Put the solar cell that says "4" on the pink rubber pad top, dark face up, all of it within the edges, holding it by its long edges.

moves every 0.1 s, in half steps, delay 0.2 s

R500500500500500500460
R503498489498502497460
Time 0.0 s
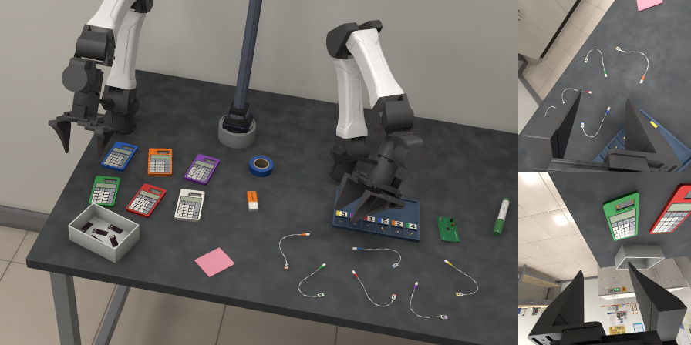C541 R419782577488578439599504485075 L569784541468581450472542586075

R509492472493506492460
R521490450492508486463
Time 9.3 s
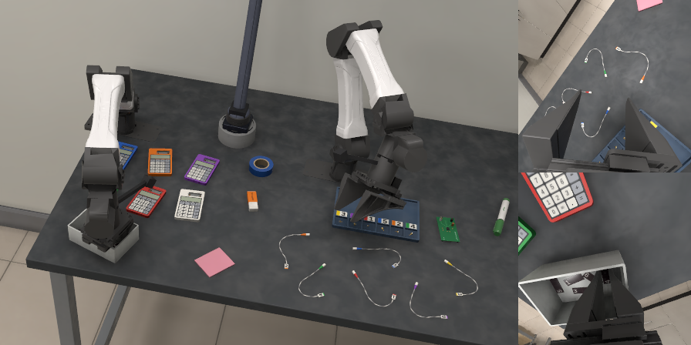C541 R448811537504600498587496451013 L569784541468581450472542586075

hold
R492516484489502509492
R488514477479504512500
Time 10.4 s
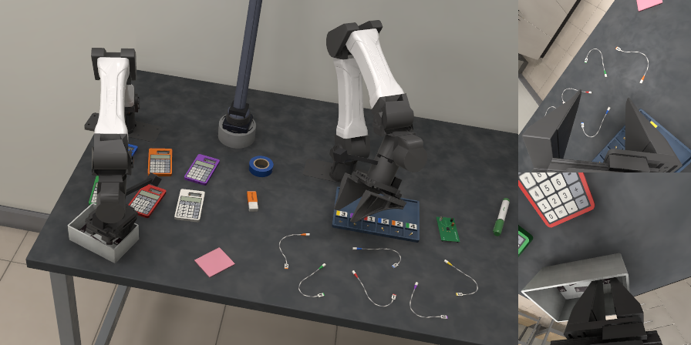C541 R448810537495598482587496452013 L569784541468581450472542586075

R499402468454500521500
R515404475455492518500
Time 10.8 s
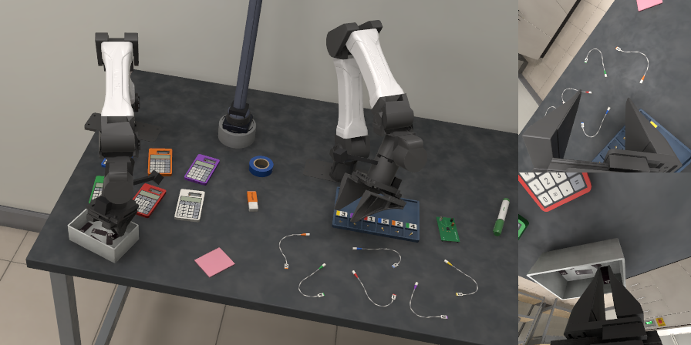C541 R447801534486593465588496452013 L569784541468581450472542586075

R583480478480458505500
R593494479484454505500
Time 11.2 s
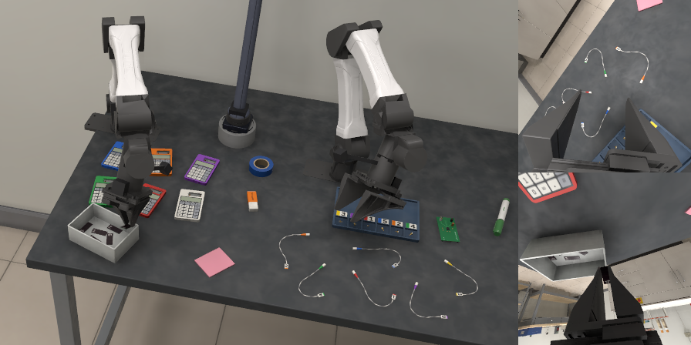C541 R455793533487586451593493463013 L569784541468581450472542586075

R600502484486450504500
R600500484486450504500
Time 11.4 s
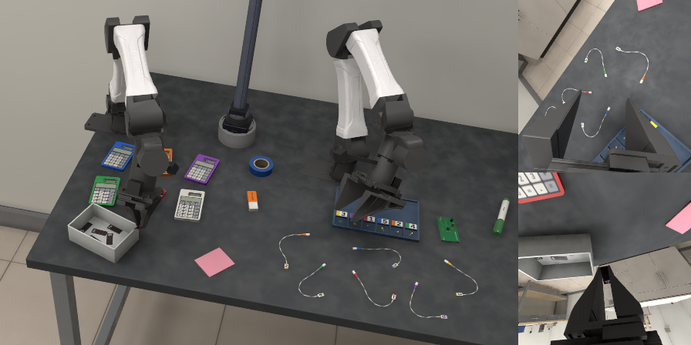C541 R462793532492584447596493474013 L569784541468581450472542586075

R597500491490450503500
R596502496495452503500
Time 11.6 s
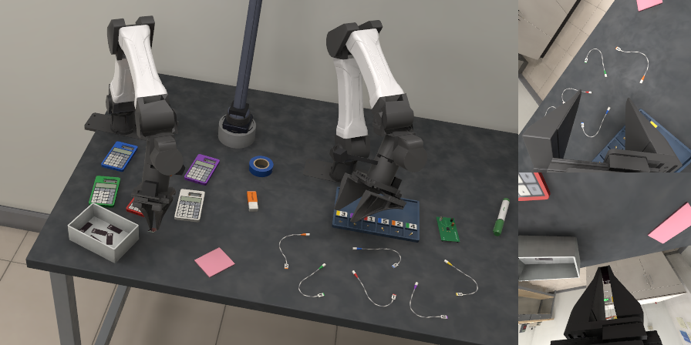C541 R469793532497583444599493485013 L569784541468581450472542586075

R595508499502454503500
R595518499510458505500
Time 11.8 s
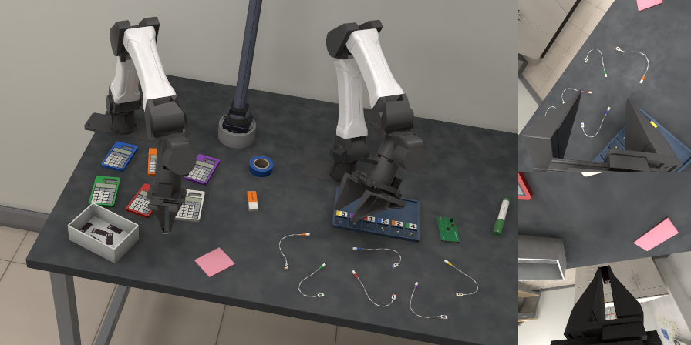C541 R476793531503581442600494497013 L569784541468581450472542586075

R586532500522470506500
R570546505535482507500
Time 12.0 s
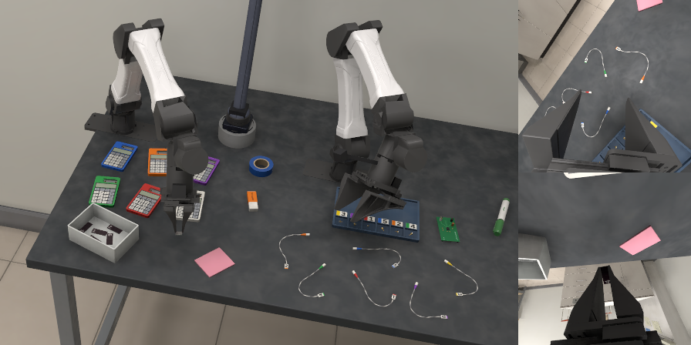C541 R484793531509581442600495507013 L569784541468581450472542586075

R550560514545492508500
R532566523549498512500
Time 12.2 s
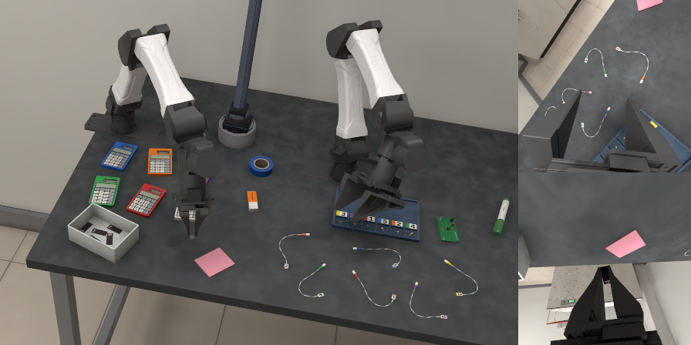C541 R491794529514581444599495516013 L569784541468581450472542586075

R517560529547500512500
R508550533541502510500
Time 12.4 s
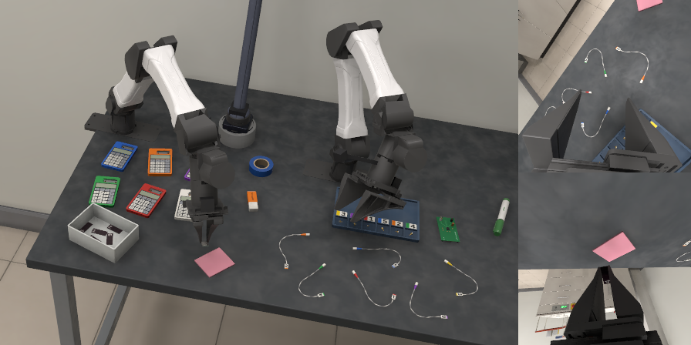C541 R497797527515585449598495520013 L569784541468581450472542586075

R502536531
R502526527
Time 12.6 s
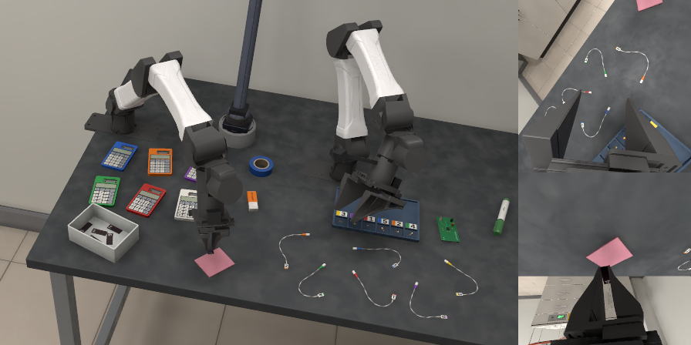C541 R500801526514589457598495520013 L569784541468581450472542586075

R502516520
hold
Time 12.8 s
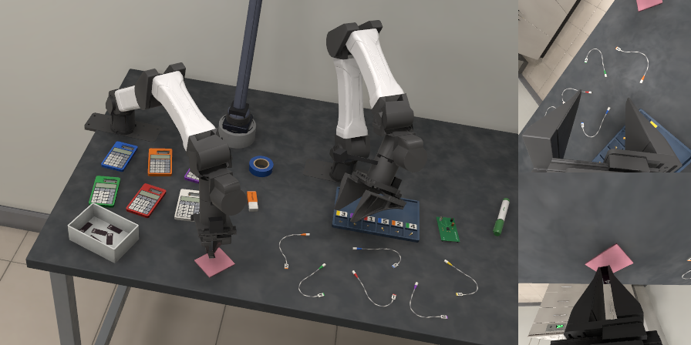C541 R501804528512592463598495519013 L569784541468581450472542586075

hold
R500504507
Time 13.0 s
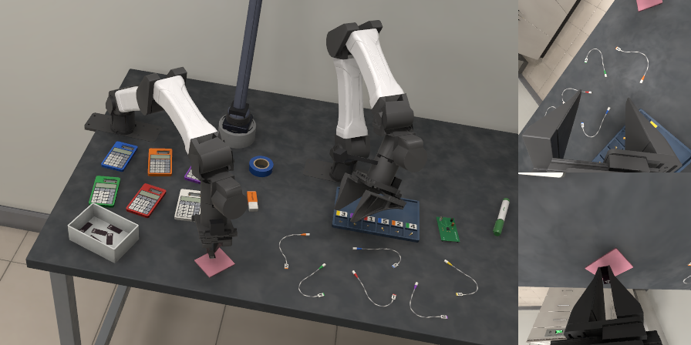C541 R501806529511594467598496519013 L569784541468581450472542586075

R501504506504500500500
R506506506508500502500
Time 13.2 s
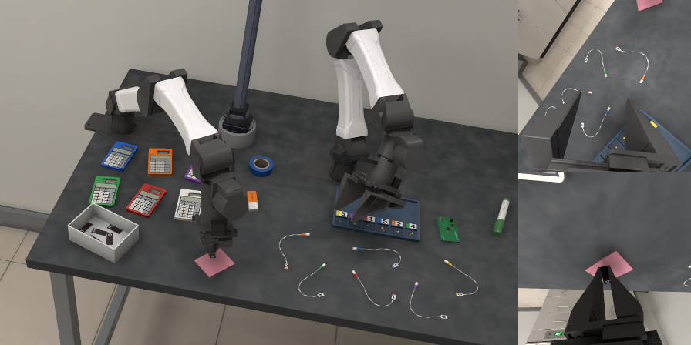C541 R501806529510594468598496519013 L569784541468581450472542586075

R509510507513500502500
R509518504
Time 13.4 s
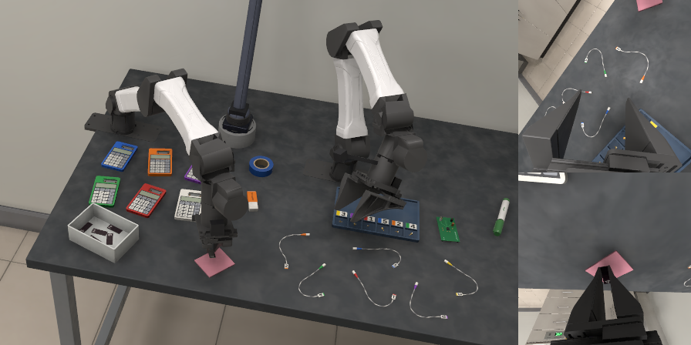C541 R501806529510594468598496519013 L569784541468581450472542586075

R503526510515502502500
R495526515518502503500
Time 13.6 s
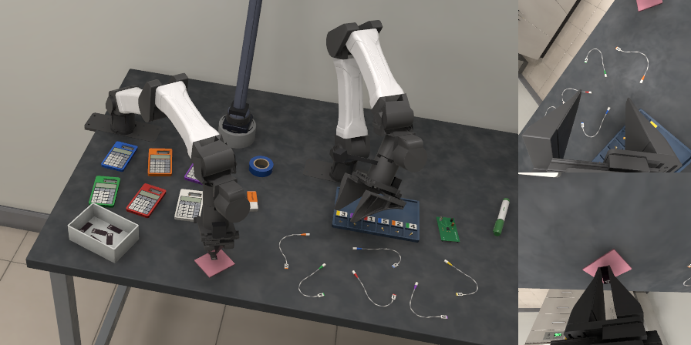C541 R503806528511594468598495519013 L569784541468581450472542586075

R492518514515502502500
R494520513
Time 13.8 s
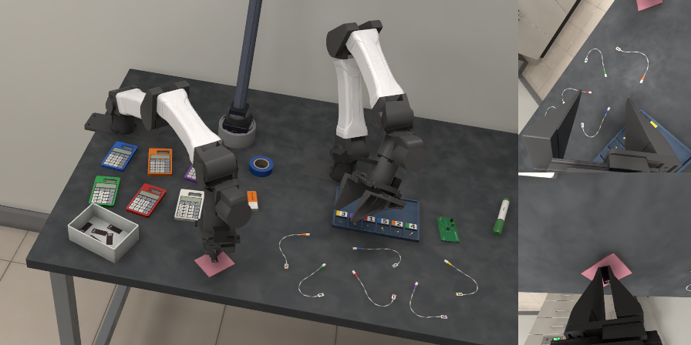C541 R503807528510595470598495519013 L569784541468581450472542586075

R494524513
hold
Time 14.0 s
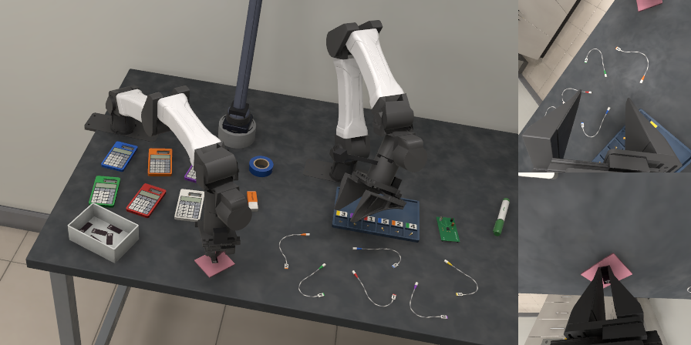C541 R503807527511595471598495519013 L569784541468581450472542586075

hold
hold
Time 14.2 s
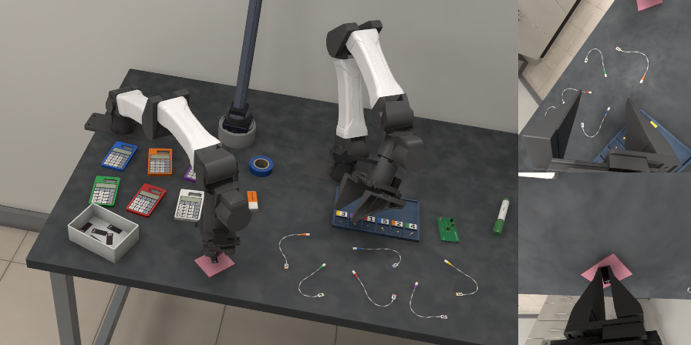C541 R503806526511595471598494519013 L569784541468581450472542586075

R499512505505500501500
R506496494496502498510
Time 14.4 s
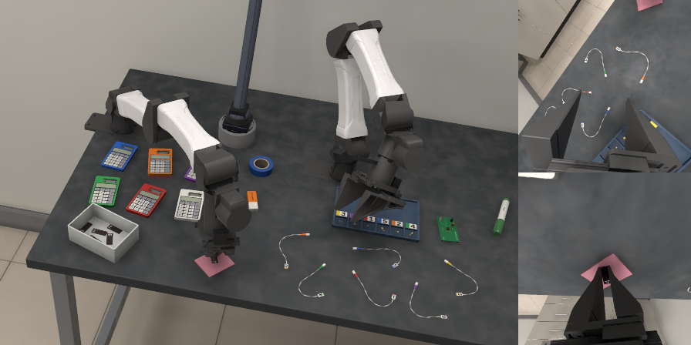C541 R503807526511595472598494519013 L569784541468581450472542586075

R507494491
R507492491495502496500
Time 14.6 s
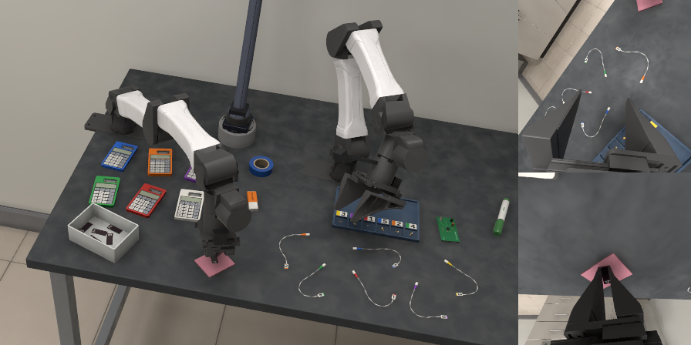C541 R503807526511595472598495519013 L569784541468581450472542586075

hold
R507494491496502498507
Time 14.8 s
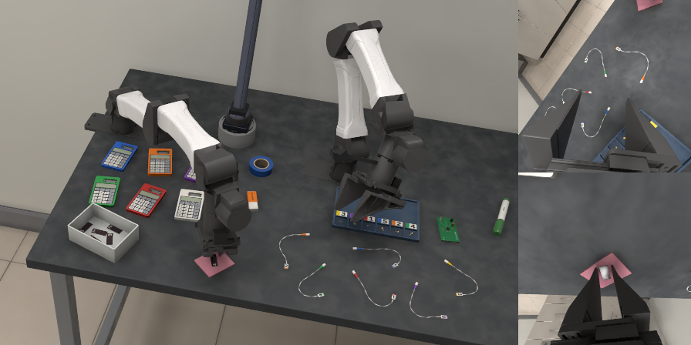C541 R503808527510596473598495519023 L569784541468581450472542586075

R505486492490500499500
R504476495484498500515
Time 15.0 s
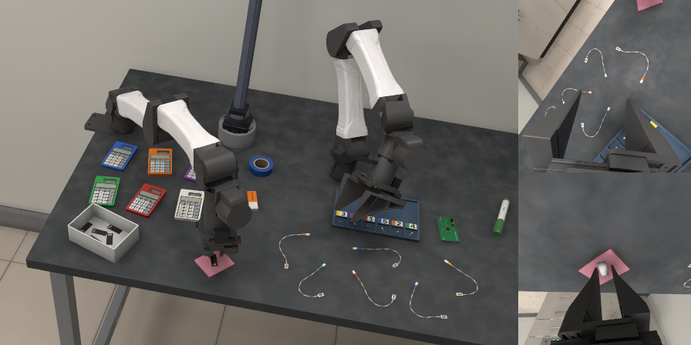C541 R503807526511595471598494519030 L569784541468581450472542586075

R497448507474490499500
R500406507457478491500
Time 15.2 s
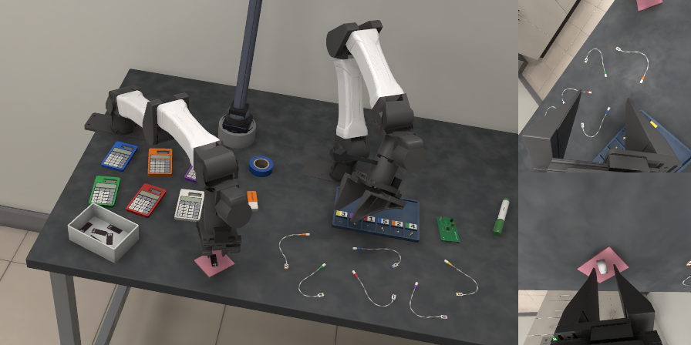C541 R504807526511595471598494519041 L569784541468581450472542586075

R498380513442466481500
R498372515435458476500
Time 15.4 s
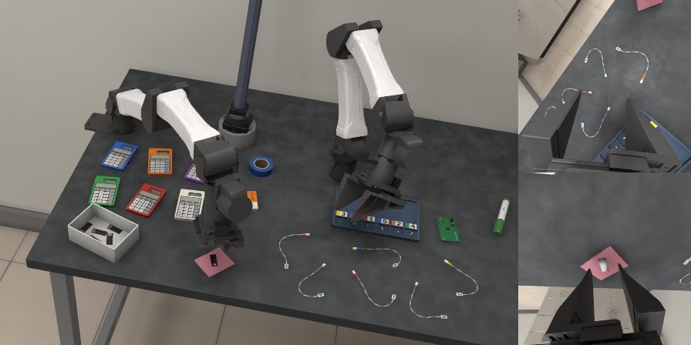C541 R502804529510595469598496520045 L569784541468581450472542586075

R498378513433458475500
R501390506436462475500
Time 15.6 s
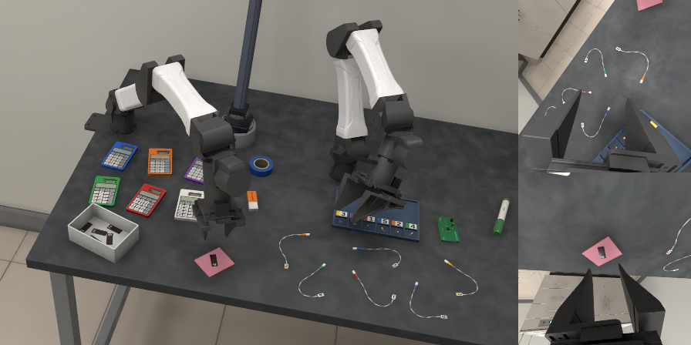C541 R500796533515591462596496527045 L569784541468581450472542586075

R504412500448468480500
R504432495460476484500
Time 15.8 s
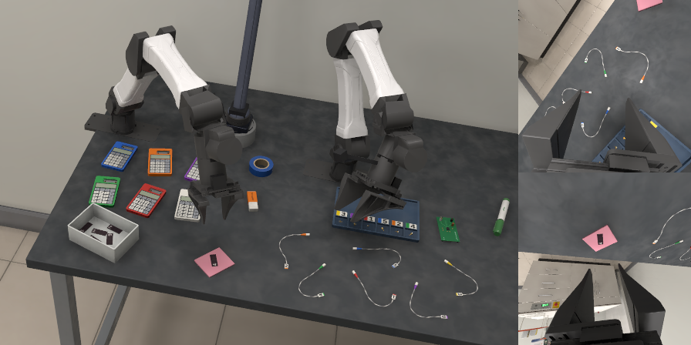C541 R498788537523585452593496536045 L569784541468581450472542586075

R507452491471482490500
R506466494
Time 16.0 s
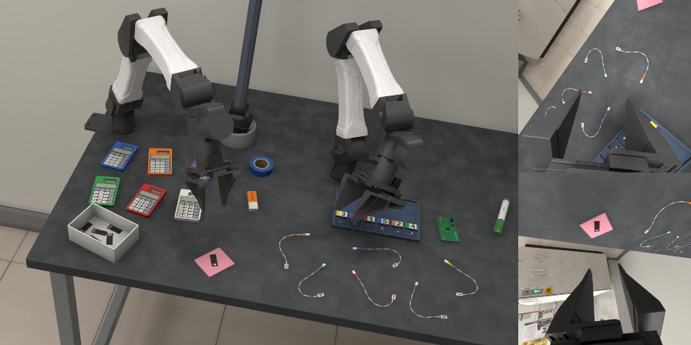C541 R497783538530578445590496543045 L569784541468581450472542586075

hold
hold
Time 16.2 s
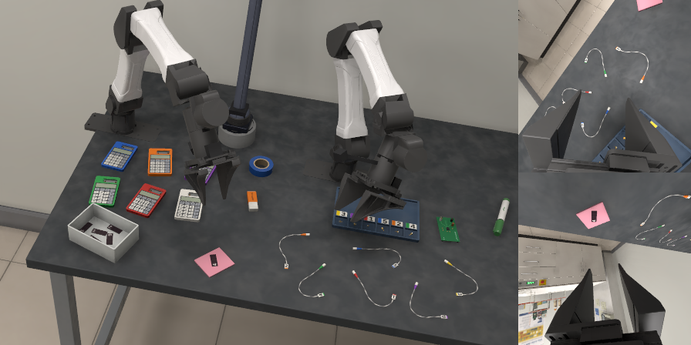C541 R497780538534574441588497547045 L569784541468581450472542586075

hold
hold
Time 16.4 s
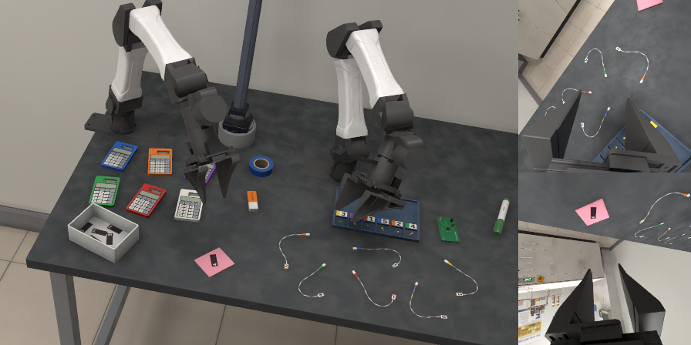C541 R497778538535572440588497548045 L569784541468581450472542586075

hold
hold
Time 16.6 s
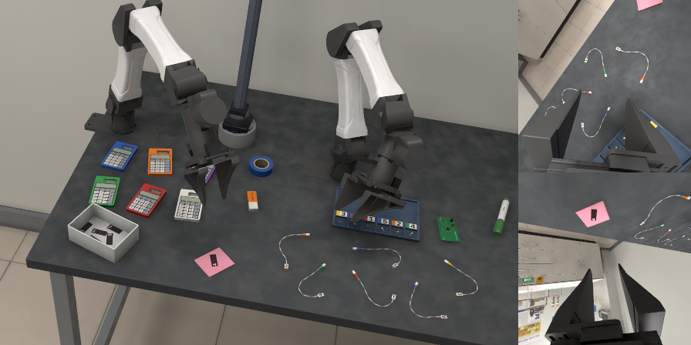C541 R498778538535571439588497548045 L569784541468581450472542586075

hold
hold
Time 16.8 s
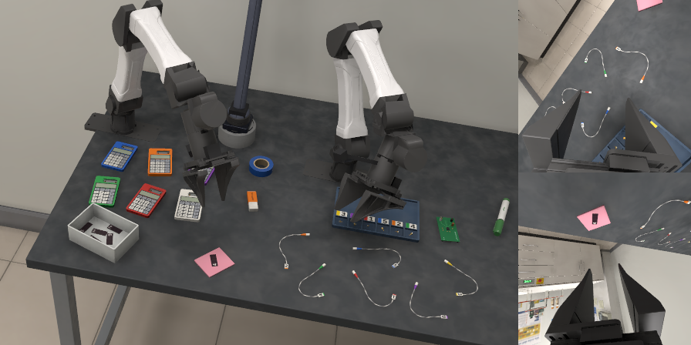C541 R498778538536571439588497548045 L569784541468581450472542586075

hold
hold
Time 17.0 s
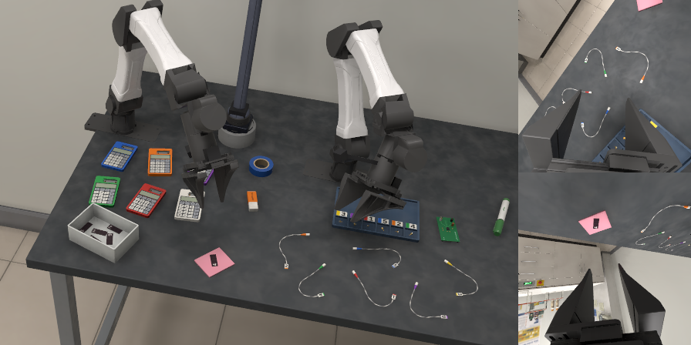C541 R498778538536571439588497548045 L569784541468581450472542586075

hold
hold
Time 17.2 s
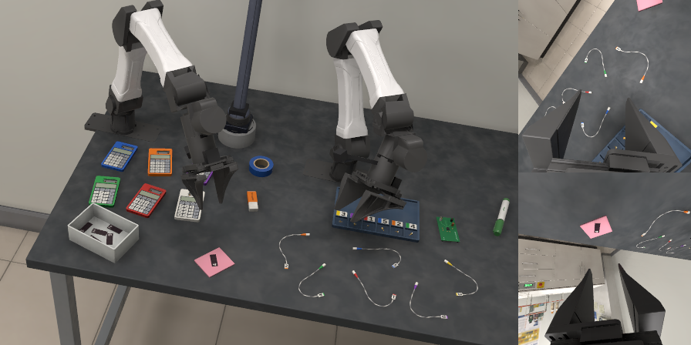C541 R498778538536571439588497548045 L569784541468581450472542586075

hold
hold
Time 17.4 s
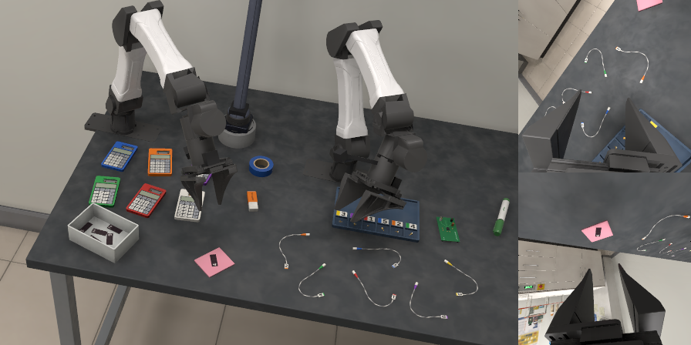C541 R498778538535571439588497548045 L569784541468581450472542586075

hold
hold
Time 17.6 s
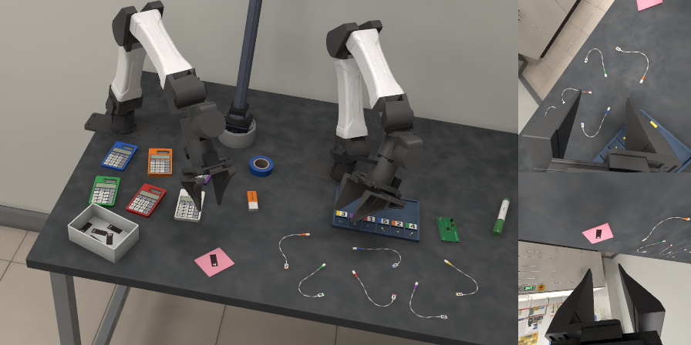C541 R498778538535571439588497548045 L569784541468581450472542586075

done
